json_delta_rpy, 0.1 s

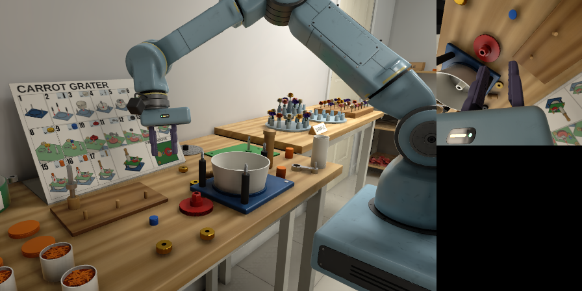R 503 319 137, -27 14 -95, 69 72 -9, 31. Camera -3 691 328, 64 -72 -28, -75 -67 2

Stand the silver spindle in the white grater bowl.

{"arm": {"position": {"x": 16.6, "y": 18.4, "z": 2.1}, "rotation": {"roll": 0.6, "pitch": -0.5, "yaw": -10.8}}}
